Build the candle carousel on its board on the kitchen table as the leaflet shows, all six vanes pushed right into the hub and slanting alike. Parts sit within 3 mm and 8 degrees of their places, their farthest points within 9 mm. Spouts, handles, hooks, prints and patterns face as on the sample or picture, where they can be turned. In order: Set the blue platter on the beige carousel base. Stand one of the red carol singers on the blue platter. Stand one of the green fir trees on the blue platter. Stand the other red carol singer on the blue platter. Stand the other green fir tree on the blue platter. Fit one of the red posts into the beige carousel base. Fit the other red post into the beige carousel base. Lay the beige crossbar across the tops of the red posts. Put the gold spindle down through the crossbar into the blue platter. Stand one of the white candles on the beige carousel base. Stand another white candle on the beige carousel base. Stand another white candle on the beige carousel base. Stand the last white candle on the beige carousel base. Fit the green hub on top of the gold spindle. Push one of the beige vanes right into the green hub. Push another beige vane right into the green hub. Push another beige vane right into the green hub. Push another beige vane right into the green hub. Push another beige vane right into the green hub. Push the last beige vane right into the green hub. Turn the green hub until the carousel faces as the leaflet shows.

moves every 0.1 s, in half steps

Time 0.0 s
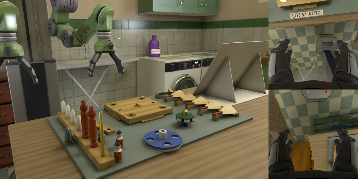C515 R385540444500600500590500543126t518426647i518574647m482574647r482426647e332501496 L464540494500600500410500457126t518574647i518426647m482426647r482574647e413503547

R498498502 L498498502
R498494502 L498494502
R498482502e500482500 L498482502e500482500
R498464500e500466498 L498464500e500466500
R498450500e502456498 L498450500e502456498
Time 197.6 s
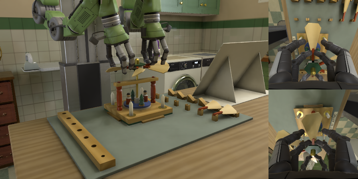C515 R488527441522596515445500583047t518469646i518532647m482515646r482485646e423492484 L517525460507600504554499416041t518528646i518471647m482490645r482509645e496484530

L498498500
R500500502 L494498499500500498500
R502500504498502502500 L489496495
L487498493502502498500
R502498504 L487498493
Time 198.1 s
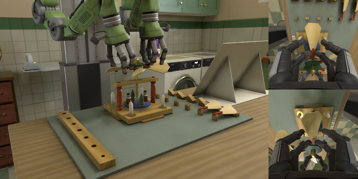C515 R488527441521597514446500584047t518469646i518532647m482515646r482485646e423492484 L515525458508600504553499415041t518528646i518471647m482490645r482509645e496484528

R503498506 L486500495500500500500
R503500508 L482500496
L479500494498498500500
R503498508r500500501 L479498494
R503498508m500500501
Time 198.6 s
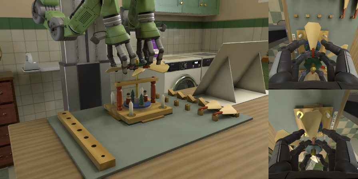C515 R488527442521597513446500584047t518469646i518532647m482515646r482486646e423492484 L512525457509599505554499416041t518528646i518471647m482490645r482509645e495483528

L490500497
R500500504r500499501 L494500499
R498500502 L498500502
hold
Rm500500499r500500499
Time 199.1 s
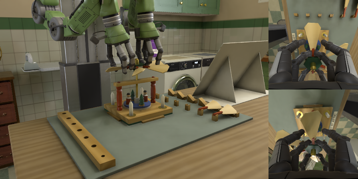C515 R488527442521597514446500584047t518469646i518532647m482514647r482485647e423492484 L511525457509600504554499416041t518528646i518471647m482490645r482509645e495483528

Rr500500498
Rm500501498r500500498
hold
R500498504 L498498500
R503498506m500501501r500500501 L496498500
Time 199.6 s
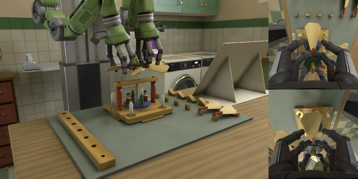C515 R488527442521597514446500584047t518469646i518532647m482515645r482485645e423492484 L511525457509600504554499416041t518528646i518471647m482490645r482509645e495483528

R505498506 L494498499
R505498506m500500503r500500502 L492498499
Rm500498503r500500503
Rr500499503
R500500504 L496500500
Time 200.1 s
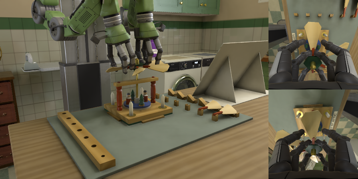C515 R488527442521597513446500584047t518469646i518532647m482514648r482486648e423492484 L511525457509599504554499416041t518528646i518471647m482490645r482509645e495483527

R498500502m500499499r500498500 L500500502
R498500502m500500497r500498498
hold
Rm500503498r500501497
Rm500504500r500502498
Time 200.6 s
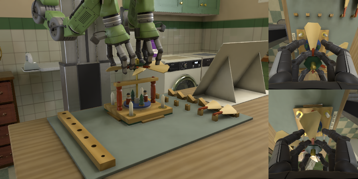C515 R488527442521597514446500584047t518469646i518532647m482514645r482485646e423492484 L511525457508600504554499416041t518528646i518471647m482490645r482509645e495483528

Rm500504501r500503498
R498498502m500503502r500502500
Rm500502503r500501502 Lm500511495r500489495
R498500500m500498503r500501503 L500498502m500503499r500497499
R498498500m500495502 Lt500501500i500499500m500499500r500501500
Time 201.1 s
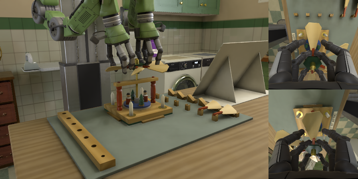C515 R488527442521597514446500584047t518469646i518532647m482518648r482487647e423492484 L511525457508600504554499416041t518528646i518471647m482490645r482509645e495483528

R498492500m500495499r500499502 Lt500502500i500498500m500499500r500501500
R496482500m500498498r500499500 Lt500503500i500497500m500498500r500502500
R496468500m500500498r500499499 Lt500503500i500497500m500498500r500502500
R496462502 L500498504500502502500m500498500r500502500
R496468502r500499499 L504498502495508509500t500499500i500501500m500495500r500505500
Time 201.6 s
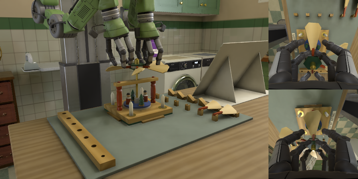C515 R487521441522597514446500584047t518469646i518532647m482514647r482486647e423489484 L511525457508600504553499415047t518532646i518468647m482487645r482512645e495483528

R498480500 L510496499490514519500t500498500i500502500m500489501r500511501
R500490502 L516494495485526532500t500497500i500503500m500487501r500514501
R500496502 L519494488485540535500i500503500
L518492478492552523500
L515490468497560508500m500497500r500503500
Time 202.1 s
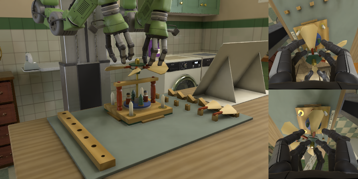C515 R487518442521597514446500584047t518469646i518532647m482514647r482485647e423487483 L515524453484599496526500403041t518529646i518471647m482474646r482526646e500484526

L505494463498564502500e516474450
L497496464500566498500e510474451
L493498467500564498500e506484451
L489498469498562498500
L489490471495556494500
